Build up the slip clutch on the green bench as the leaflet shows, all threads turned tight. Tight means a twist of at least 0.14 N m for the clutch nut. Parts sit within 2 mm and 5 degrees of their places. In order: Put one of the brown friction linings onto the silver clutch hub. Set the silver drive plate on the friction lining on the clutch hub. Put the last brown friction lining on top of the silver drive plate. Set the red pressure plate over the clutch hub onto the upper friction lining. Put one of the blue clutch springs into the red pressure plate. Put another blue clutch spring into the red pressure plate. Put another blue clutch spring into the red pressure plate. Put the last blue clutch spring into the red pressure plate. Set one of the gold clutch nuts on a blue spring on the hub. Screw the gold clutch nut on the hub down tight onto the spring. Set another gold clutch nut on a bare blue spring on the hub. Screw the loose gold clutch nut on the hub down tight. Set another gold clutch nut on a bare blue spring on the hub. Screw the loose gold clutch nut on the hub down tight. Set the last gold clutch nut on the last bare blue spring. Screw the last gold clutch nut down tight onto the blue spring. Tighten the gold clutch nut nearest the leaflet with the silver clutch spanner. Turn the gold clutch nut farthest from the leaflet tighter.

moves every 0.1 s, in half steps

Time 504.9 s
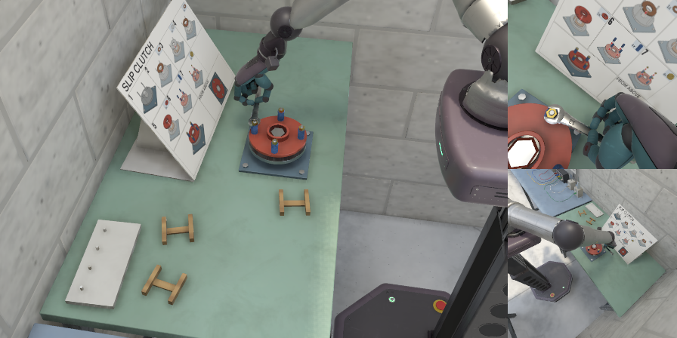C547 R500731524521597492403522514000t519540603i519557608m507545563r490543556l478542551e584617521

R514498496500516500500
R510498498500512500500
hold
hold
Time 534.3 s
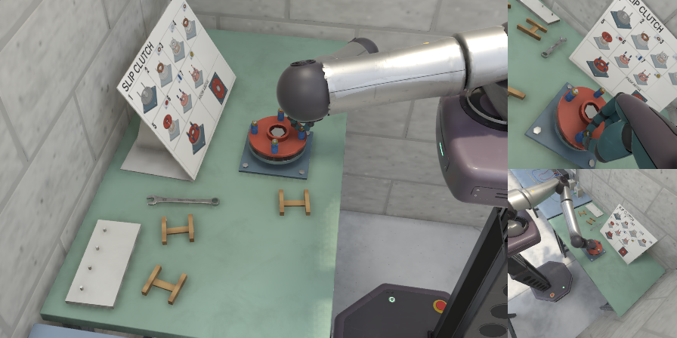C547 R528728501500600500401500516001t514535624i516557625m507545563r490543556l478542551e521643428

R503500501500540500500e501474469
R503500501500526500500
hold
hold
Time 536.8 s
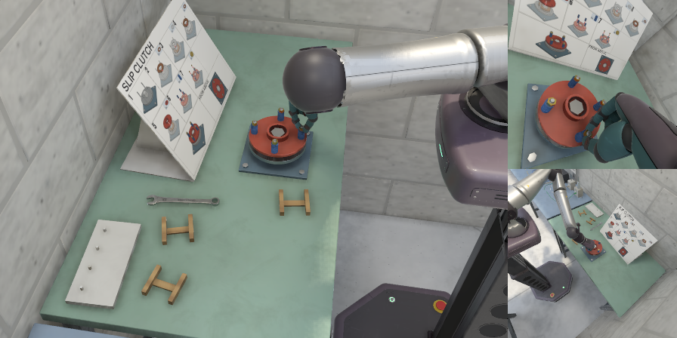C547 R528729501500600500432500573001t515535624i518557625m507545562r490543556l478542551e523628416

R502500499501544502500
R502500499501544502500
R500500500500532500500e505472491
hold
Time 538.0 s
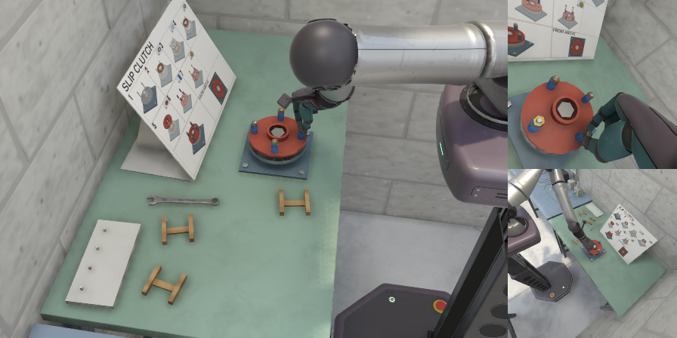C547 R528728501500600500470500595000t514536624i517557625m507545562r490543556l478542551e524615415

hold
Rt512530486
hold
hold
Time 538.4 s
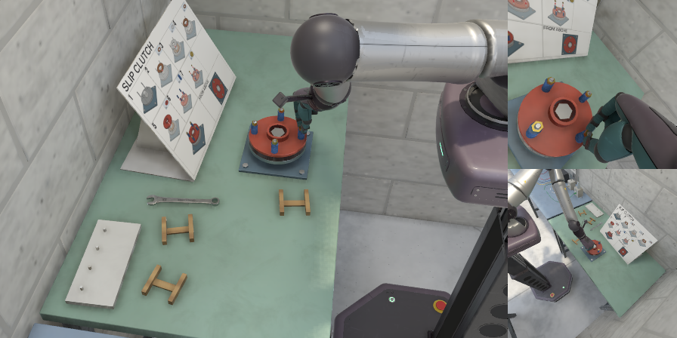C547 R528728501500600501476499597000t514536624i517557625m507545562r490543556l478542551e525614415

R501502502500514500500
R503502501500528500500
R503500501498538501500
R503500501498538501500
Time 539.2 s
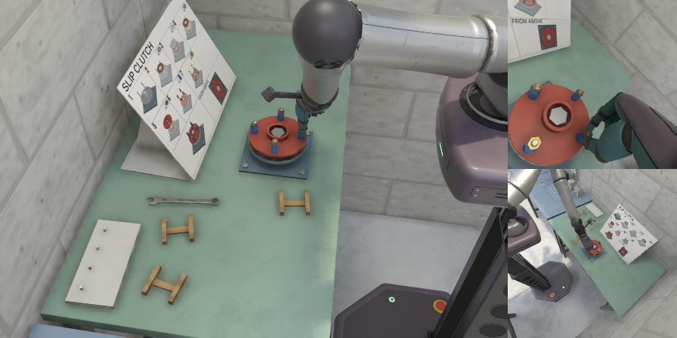C547 R528728501500600500500500600000t514536624i517557625m507545562r490543556l478542551e525609418

Rt514530486
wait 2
R501500502500514500500
R501500502500528500500
R501500502500538500500
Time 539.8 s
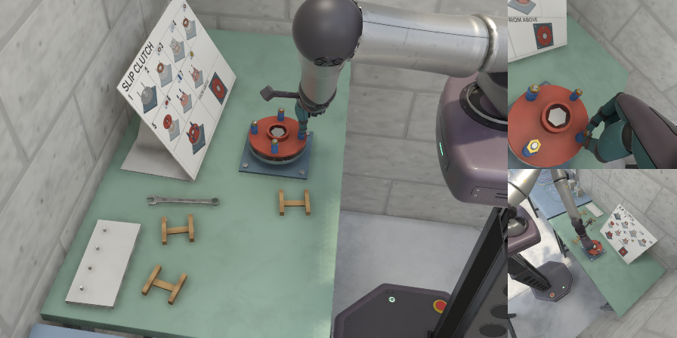C547 R528728501500600500506500600000t514536624i517557625m507545562r490543556l478542551e525608419

R501500502500540500500
R503500501500530500500t515530485
hold
R503500501
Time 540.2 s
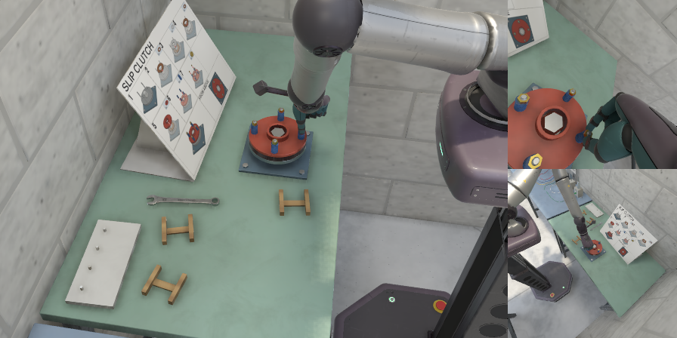C547 R528728501500600501524499597000t514536624i517557625m507545562r490543556l478542551e525606422

hold
hold
hold
R501500502500506500500
R501500502500512500500
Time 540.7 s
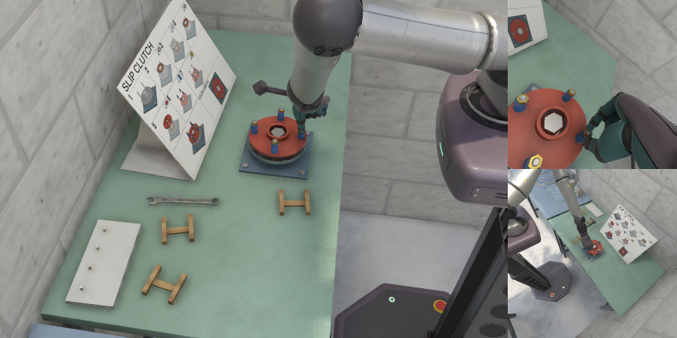C547 R528729501500600501525499597000t514536624i517557625m507545562r490543556l478542551e525606422

hold
hold
hold
hold
R501500502498508501500
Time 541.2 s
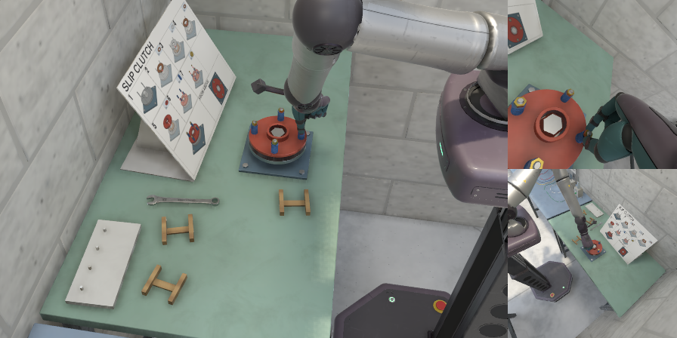C547 R528729501500600501529499596000t514536624i517557625m507545562r490543556l478542551e525605422

R501500502498512501500
R501500502500512500500
hold
hold
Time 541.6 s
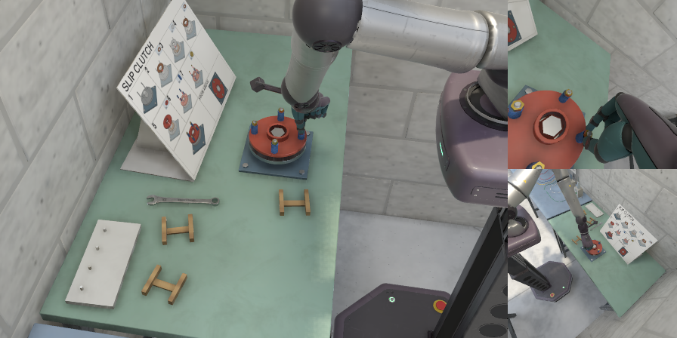C547 R528729501500600501534499594000t514536624i517557625m507545562r490543556l478542551e525605423

hold
R503500501500508500500
R503500501498512501500e500494515
R503500501498512501500
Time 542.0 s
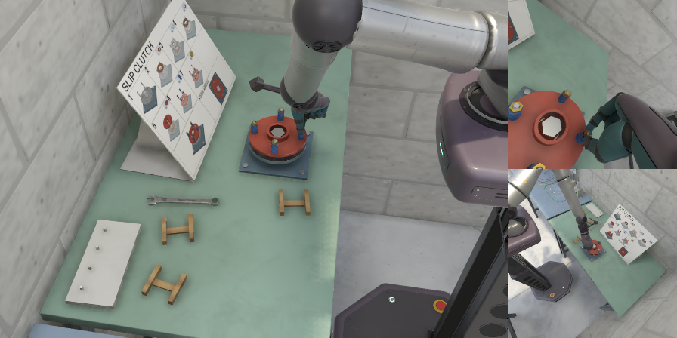C547 R528729501500600501536499593000t513536624i517557625m507545562r490543556l478542551e525605424

hold
hold
R492500506
Rt510528487i505477489
hold
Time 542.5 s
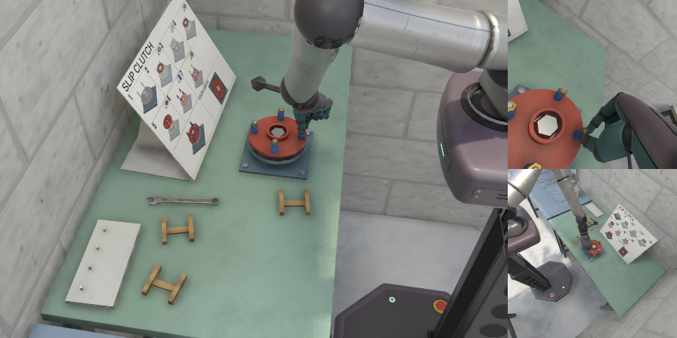C547 R530729500501600500540500592000t518537624i516555625m507545562r490543556l478542551e525604425

R501500502500500500500
hold
hold
R494500507t498525488i505477487
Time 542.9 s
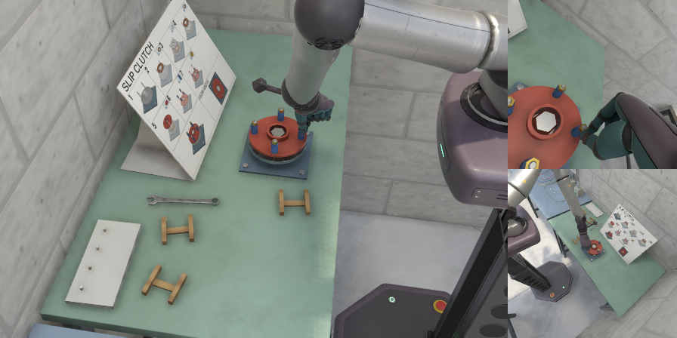C547 R530729499501600500540500592000t524540623i518544620m507545562r490543556l478542551e526604424

Ri503487492
Rt496525488i503487492
Rt496525488i502488493
Rt497524488
Rt498519491i501493496m500500502r500499501l500499501
Rt495504497i498508502m500497504r500497503l501498504
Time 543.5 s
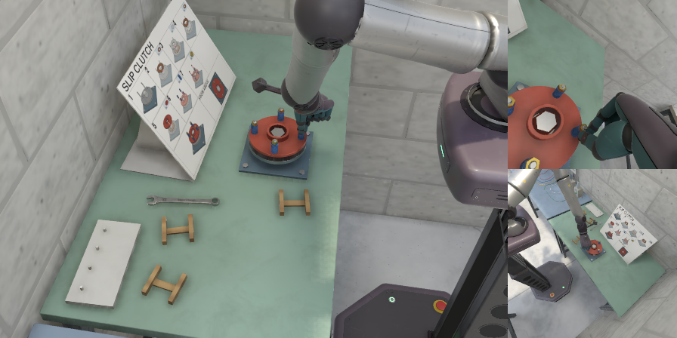C547 R531729499502600500540500592000t525538623i519543620m507545563r490543556l478542551e526604424

Rt493490501i496522505m500499509r500497508l501499505
Rt493487501i494526506m499501508r500499505l501498505
Rt493488501i494529507m499501508r500500504l500499503
Rt495494500i494531508r500500502
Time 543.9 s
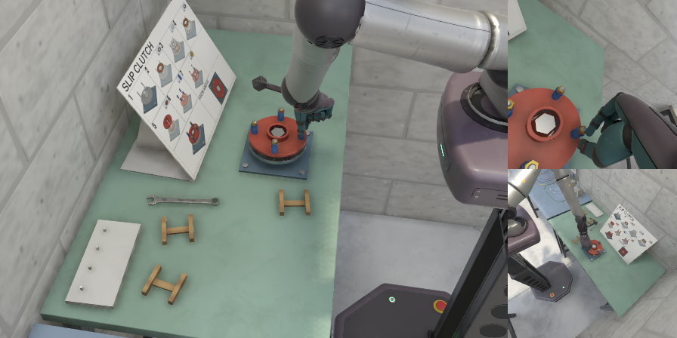C547 R530728500501600500540500592006t519527624i517551620m506544572r490541562l479539556e526603424

Rt496499500i494529506m500500502r500500502l500500502
Rt498501500i499505500r500500502
R500498500t499502500i500495499r500500502
R497496503501498502500r500500502l501500501
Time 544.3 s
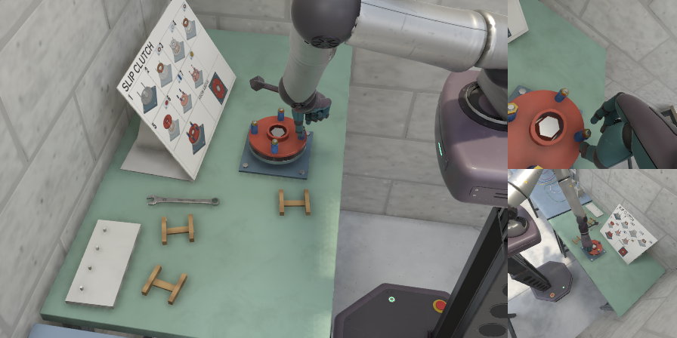C547 R529729501501600500540500592019t516525624i513576626m506544574r490540564l478539558e525604425

R494498505501496502500i500495500m500499500l501500501
R495500504501494502500
R499500503500492500500t500501501
R503498501500490500500
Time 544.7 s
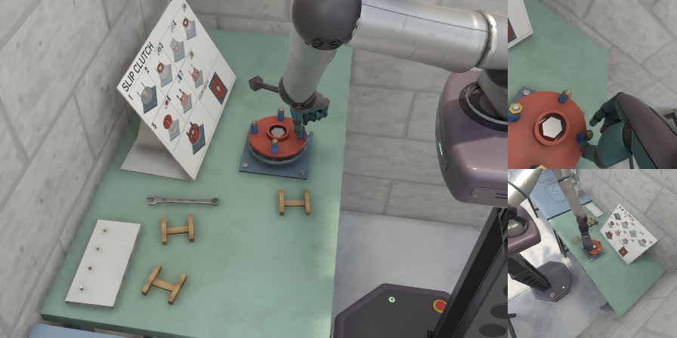C547 R528729501500600500537500593015t516527624i514570626m506543574r490540566l479539559e525605424

R503498501500482500500t499501500
R503498501500474500500
R503500501500464500500
R501500502500454500500
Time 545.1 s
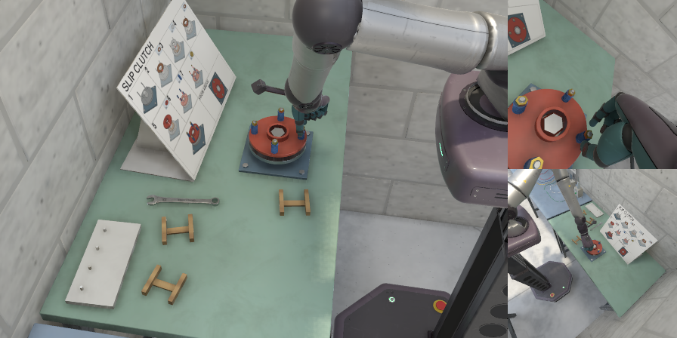C547 R528729501500600500527500596013t515528624i514570626m506543574r490540566l479539559e525605422

R503500501500448500500
R503498501500444500500
R503498501500446500500
R501498502501452502500
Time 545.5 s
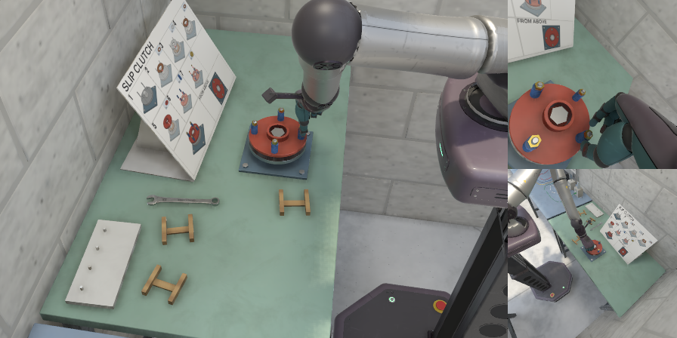C547 R528729501501600500492500600013t515528624i514570626m506543574r490540566l479539559e525610418

R503500501499460503500
R501500502498468501500e496530486
R503500501500480500500
R503500501500490500500
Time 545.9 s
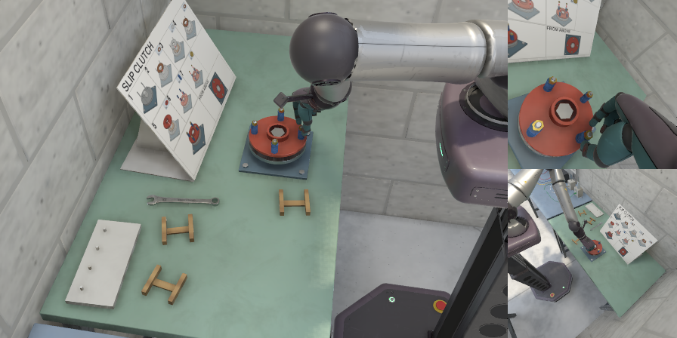C547 R528729501500600500472500596013t515528624i514570626m506543574r490540566l479539559e524615415

hold
hold
hold
hold
R501498502500496500500t500501500i500498499
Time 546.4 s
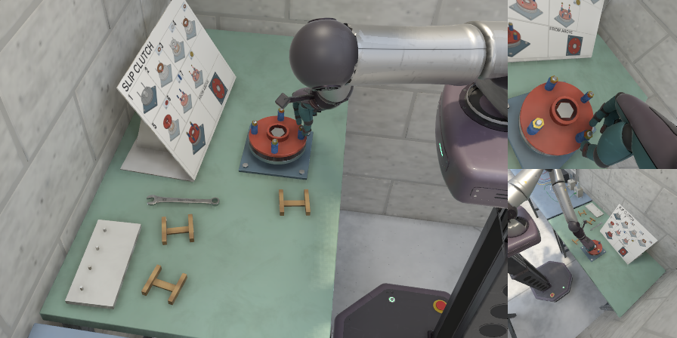C547 R528729501500600500471500596013t515528624i514570626m506543574r490540566l479539559e524616415

R501498502500494500500t500504500i500496499
Ri500497500
Ri499499500
Rt500503500i499499500
Rt500498500i500497500
Rt500498500i500498500
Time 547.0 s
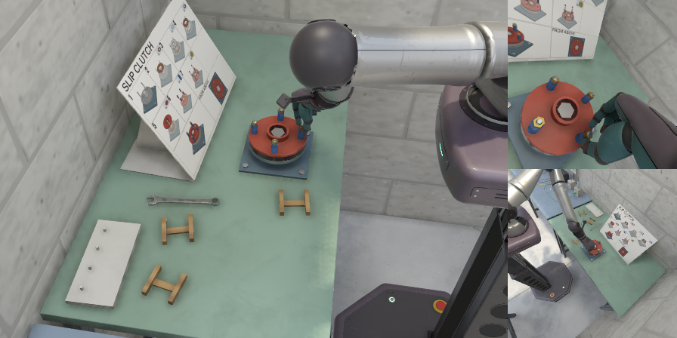C547 R528729501500600500468500595009t515531624i515566626m506543574r490540566l479539559e524616415

Ri500498500
Ri500497500
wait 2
Ri500497500
hold
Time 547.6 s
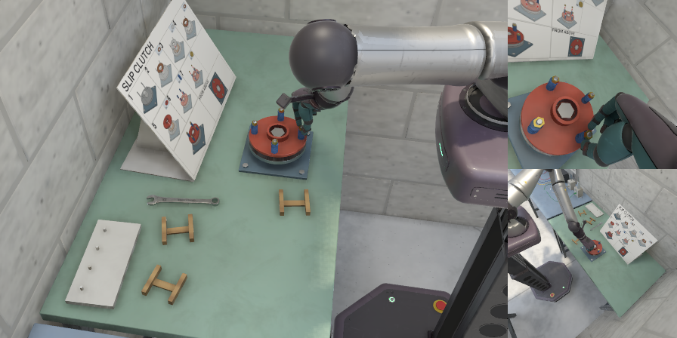C547 R528729501500600500468500595008t515529624i515563626m506543574r490540566l479539559e524616415

Ri500497500
Ri500497500
hold
Ri500497500
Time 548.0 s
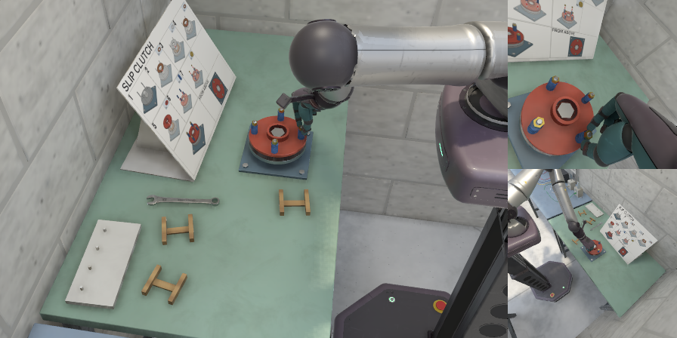C547 R528729501500600500468500595007t515529624i516559626m506543574r490540566l479539559e524616415

Ri500497500
Ri500498500
Rt501509498i501493497m500500499r500500499
R503500501t502519494i503483491m500500497r500500497l500500498
Rt502525491i504477488
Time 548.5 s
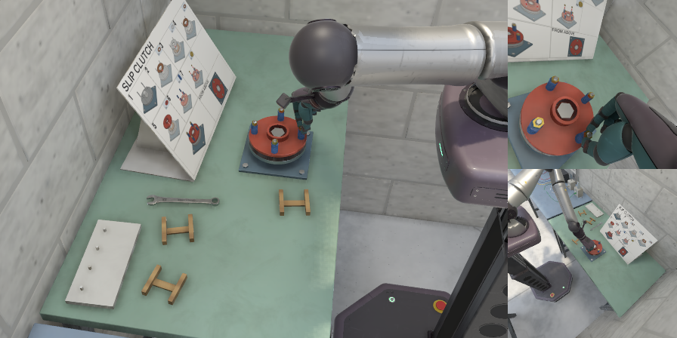C547 R528729502500600500468500595002t515533624i516557625m506543573r490540565l479539559e524616415

Rt501518494i503482492m500500497r500500497l501500497
Rt501517494m500500497r500500497
Rt501518493i502480491m500500497r500500497l501501498
R501500502500504500500t502521492i505477490m500500497r500500497l500500498
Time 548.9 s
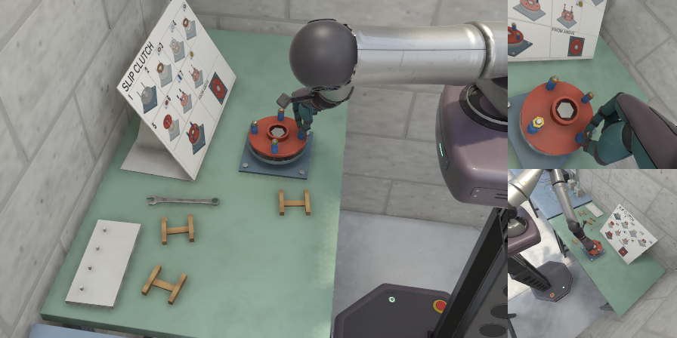C547 R528729501500600500468500595001t516534623i517557625m506543569r490540561l479540556e524616415

R501500502501514502500t502522491i504475488m500500497r500500497l500500498
R506500504500524500500t503525489i498478488m500500497l500500498
R515500504499532498500t504524490i503479489m500500497r500501497l500501498
R517498503499534498500t501521491i504478488m500500497l500501498
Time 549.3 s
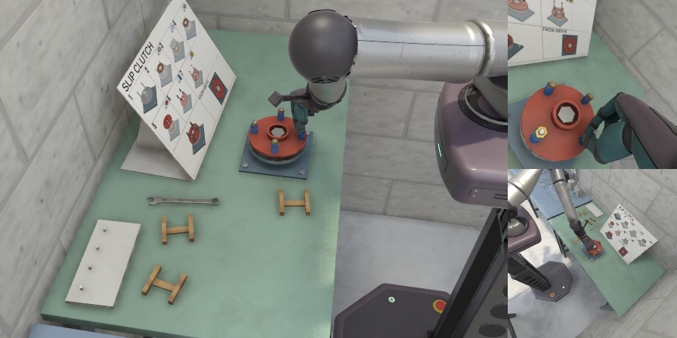C547 R526729501499600500481500598000t518539622i518551623m506543565r490541558l479540553e525613416

R517498503499534498500m500501498
R517500503501530497500
R516500501501520497500t497512494m500501499r499501499l500501499
R515500500t493491505i498507502m500499508r500499506l500499505
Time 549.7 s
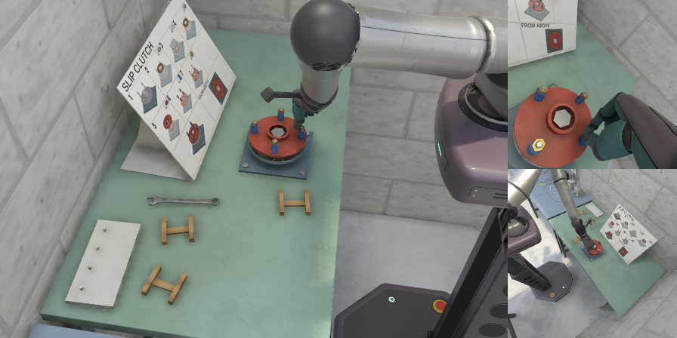C547 R526728502499600500496500600000t522545620i518551624m506544563r490541557l478541551e525609418

Rt493494505m500499511r500499509l500498508
hold
Rt492497503
Rt491490502i499504500
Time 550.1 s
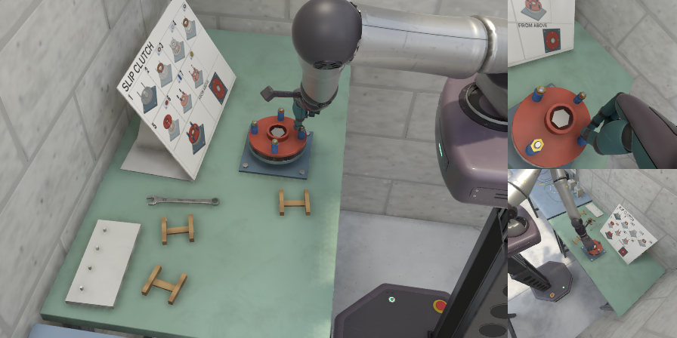C547 R527728502499600501497499600000t523546623i516557625m506543574r490540565l478539559e525609418

R513500500t489478501i499509500
R513496500t488475501
R513488500t486472501
R504482500500498500500t493487499
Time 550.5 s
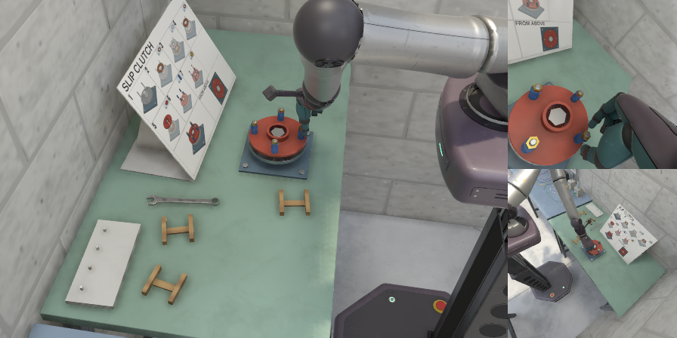C547 R528727501500600500497500600019t511520624i515566625m506543574r490540566l478539560e526608418

R500480500500488500500t501502500
R501482502500474500500t504508501
R503486501500462500500t504508501
R503490501500456500500
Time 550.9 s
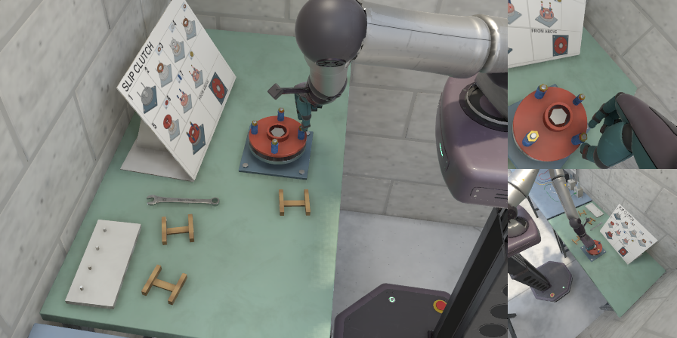C547 R528724501500600500481500598014t514526624i515566625m506543574r490540566l478539560e526607417

R503494501500456500500t501502500
R503496501498460501500
R503498501498472501500
R503500501500484500500
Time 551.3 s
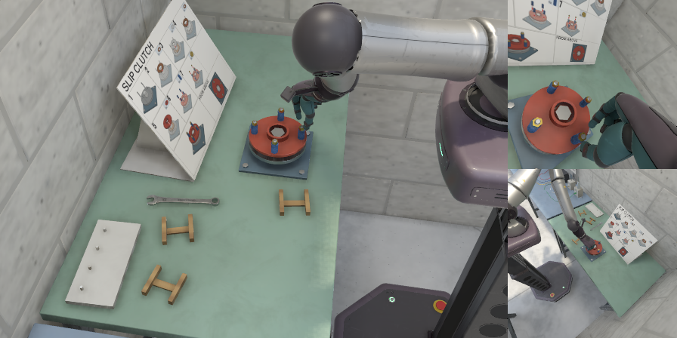C547 R528724501500600500462500593013t514527624i515566625m506543574r490540566l478539560e525611416

R503500501
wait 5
R503500503
hold
hold
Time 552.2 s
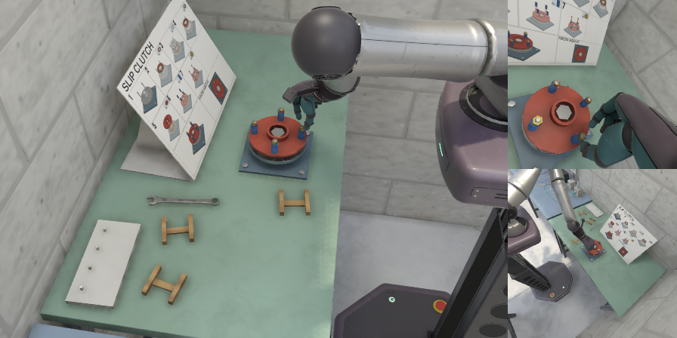C547 R528724502500600500460500591013t514527624i515566625m506543574r490540566l478539560e525612416

hold
R481500487498488501500i500499500e502504486
R458500471498476501500t501505499i501495499m500500499l501500499
R439498458500466500500t501501500i500499500m499500500l501500500
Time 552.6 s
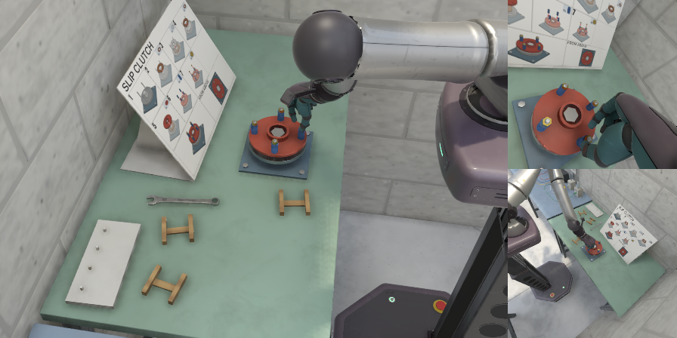C547 R524724499500600500452500588009t515529624i516564625m506543574r490540566l479539559e525612414

R434500451500462500500t501505499i501496499m500500499
R435504453500462500500t500499500i499502500m500500501
R443512458498466501500
R461522472498476501500i499502501
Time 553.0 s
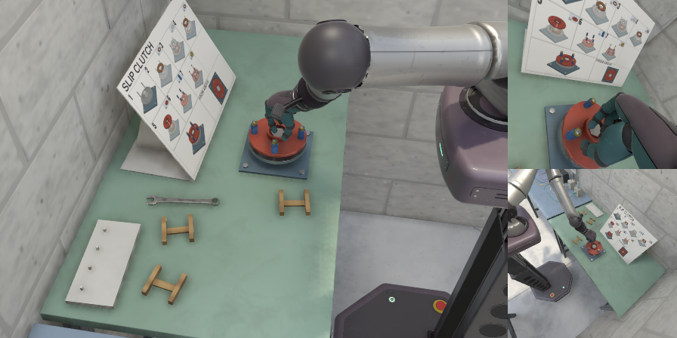C547 R513725491500600500435500576010t515529624i515565625m506543575r490540566l479539559e527613409

R481530487e496538486
R494524496e497534488
Re498522492
hold
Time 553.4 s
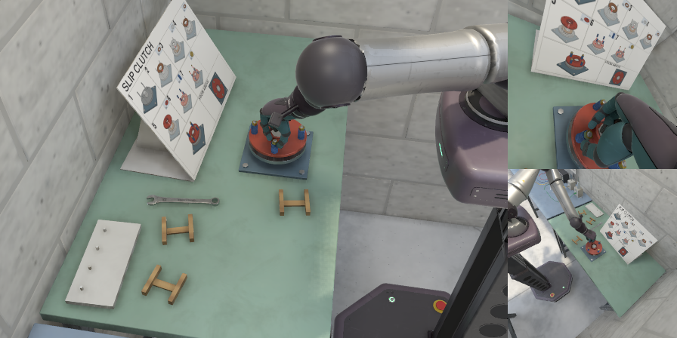C547 R511729489500600499432501574010t515529624i515565626m506543575r490540566l479539559e527618407

hold
R503500503501508502500t500504501i501494500
R503500503503514501500
Rt500505500i501493500
